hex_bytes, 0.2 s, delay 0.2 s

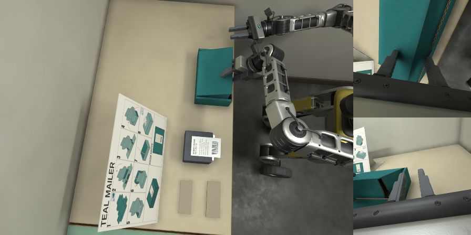R 249 894 626, -99 5 -13, -13 0 99, 25. L 227 904 428, -49 87 4, 87 49 -7, 56. Base. Camera 1011, 1 96 27, 100 -1 0

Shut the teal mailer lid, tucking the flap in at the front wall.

800800800800800800C557FA86B8596F97FC80069C800800800
